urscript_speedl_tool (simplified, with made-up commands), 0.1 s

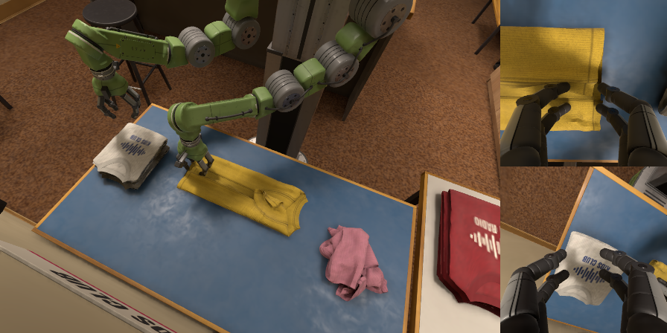R -390 644 608, 0 100 0, 100 0 7, 49, tips 19 -32 147, 18 32 147, -18 33 147, -18 -32 147. L -145 771 475, 0 100 0, -91 0 41, 40, tips 18 28 147, 18 -28 147, -18 -28 147, -18 28 147. Base. Camera 1615, 5 85 53, 100 -6 0

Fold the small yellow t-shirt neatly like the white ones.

right: speedl(in_tool([0.000, 0.000, 0.000, 0.00, 0.00, 0.00]), a=5)
right: rq_move(156)
right: set_thumb([0.000, 0.000, 0.000])
right: set_index([0.000, 0.000, 0.000])
right: set_middle([0.000, 0.000, 0.000])
right: set_ring([0.000, 0.000, 0.000])
left: speedl(in_tool([0.000, 0.000, 0.020, 0.00, 0.00, 0.00]), a=5)
left: rq_move(174)
left: set_thumb([0.000, 0.000, 0.000])
left: set_index([0.000, 0.000, 0.000])
left: set_middle([0.000, 0.000, 0.000])
left: set_ring([0.000, 0.000, 0.000])
set_base([0.000, 0.000, 0.00])
